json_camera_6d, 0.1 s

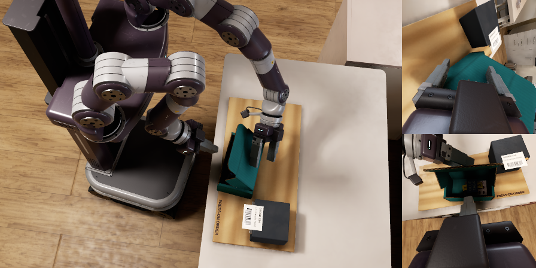R 35 46 1450, 70 36 61, -13 91 -40, 0. L 197 83 1502, -14 94 30, -65 14 -74, 88. Base. Camera 1521, 0 -39 -92
{"right": {"position": [0.035, 0.046, 1.450], "rotation": [0.699, -0.200, -0.687, -0.128, 0.910, -0.395], "gripper": 0.000}, "left": {"position": [0.197, 0.083, 1.502], "rotation": [0.742, 0.303, -0.598, -0.655, 0.139, -0.743], "gripper": 0.088}, "base": [0.000, 0.000, 0.000]}

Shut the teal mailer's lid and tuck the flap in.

{"right": {"position": [0.029, 0.072, 1.493], "rotation": [0.698, -0.200, -0.687, -0.128, 0.910, -0.395], "gripper": 0.000}, "left": {"position": [0.197, 0.083, 1.502], "rotation": [0.741, 0.304, -0.599, -0.656, 0.139, -0.741], "gripper": 0.088}, "base": [0.000, 0.000, 0.000]}
